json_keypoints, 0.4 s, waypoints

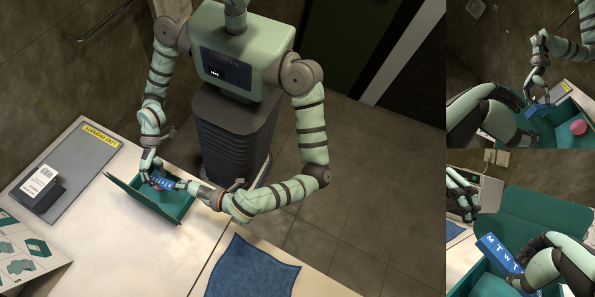R 485 -34 974, 18 50 -85, 98 -11 15, 22, tips 13 23 104, 17 57 105, 3 59 106. L 481 79 1014, 7 -59 -80, -18 78 -59, 42, tips 13 -12 105, 18 -67 106, 3 -67 105. Base. Camera 656 327 1757, -42 -26 -87, -50 87 -2
{"right": {"points": [462.7, -93.6, 1075.3, 463.8, -31.3, 970.6, 505.6, -35.9, 976.9], "thumb": [13.0, 22.6, 103.8], "index": [17.2, 56.9, 105.3], "middle": [3.0, 58.6, 105.6]}, "left": {"points": [472.7, 150.0, 1110.3, 475.1, 103.4, 995.5, 486.5, 54.7, 1032.3], "thumb": [12.8, -11.9, 105.0], "index": [17.6, -66.6, 105.6], "middle": [3.4, -66.7, 105.4]}, "base": [0.0, 0.0, 0.000]}

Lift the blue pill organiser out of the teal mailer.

{"right": {"points": [460.2, -107.4, 1077.4, 468.2, -30.0, 985.0, 495.4, -33.4, 988.6], "thumb": [15.1, 43.3, 96.3], "index": [16.8, 41.1, 100.1], "middle": [3.6, 48.6, 102.0]}, "left": {"points": [482.7, 146.7, 1124.6, 481.7, 76.0, 1022.7, 481.9, 35.3, 1070.1], "thumb": [12.9, -11.6, 105.0], "middle": [3.4, -67.1, 105.3]}}
